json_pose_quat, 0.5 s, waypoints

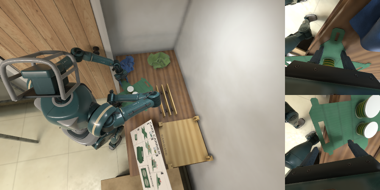R 260 -135 64, 22 -10 -97, 90 -36 24, 96. L 467 -29 17, -16 -40 -90, 93 -37 0, 56. Base. Camera -24 -460 1179, 37 18 -91, 51 -86 4
{"right": {"position": [0.260, -0.135, 0.064], "rotation": [0.102, 0.822, 0.556, 0.065], "gripper": 0.096}, "left": {"position": [0.467, -0.029, 0.017], "rotation": [0.123, 0.808, 0.545, -0.184], "gripper": 0.056}, "base": [0.000, 0.000, 0.000]}

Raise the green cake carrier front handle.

{"right": {"position": [0.288, -0.145, 0.069], "rotation": [0.051, 0.816, 0.568, 0.097], "gripper": 0.074}, "left": {"position": [0.465, -0.029, 0.014], "rotation": [0.119, 0.809, 0.545, -0.186]}}
